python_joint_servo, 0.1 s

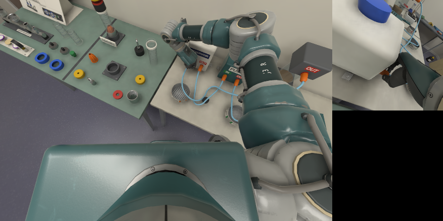R joints 81 14 -114 62 -99 98 -8, 579 -141 51, 11 -5 -99, -48 -87 0, 11, tips 16 33 124, 26 60 127, 6 58 127, -10 43 56, -22 42 51. Torso joints 751. Base. Camera 108 -4 643, 31 0 -95, -2 -100 0
arm.servo_j([1.412, 0.252, -1.984, 1.090, -1.725, 1.714, -0.132])
arm.gripper.move(0.011)
arm.move_thumb(0.016, 0.033, 0.124)
arm.move_index(0.026, 0.060, 0.127)
arm.move_middle(0.006, 0.058, 0.127)
arm.move_ring(-0.010, 0.043, 0.056)
arm.move_little(-0.022, 0.042, 0.051)
torso.move(0.751)
base.move(0.000, 0.000, 0.000)

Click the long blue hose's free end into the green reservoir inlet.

arm.servo_j([1.410, 0.249, -1.982, 1.089, -1.722, 1.714, -0.134])
arm.gripper.move(0.000)
arm.move_thumb(0.015, 0.032, 0.123)
arm.move_index(0.025, 0.065, 0.125)
arm.move_middle(0.006, 0.066, 0.125)
arm.move_ring(-0.010, 0.042, 0.061)
arm.move_little(-0.021, 0.041, 0.055)
